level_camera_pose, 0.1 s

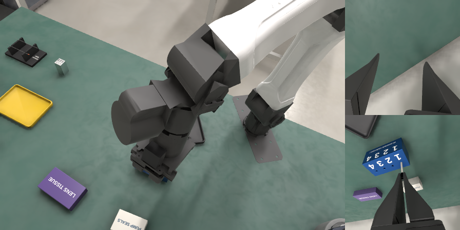R 27 482 201, -18 95 -25, 82 1 -57, 5. L 40 442 -233, 4 100 5, 20 4 -98, 75. Camera 1409, 7 84 54, 100 -8 0
R507620300482595475582501443005 L510611192504600505520504402075

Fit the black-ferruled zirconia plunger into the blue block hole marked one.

R507621300483595476582501443000
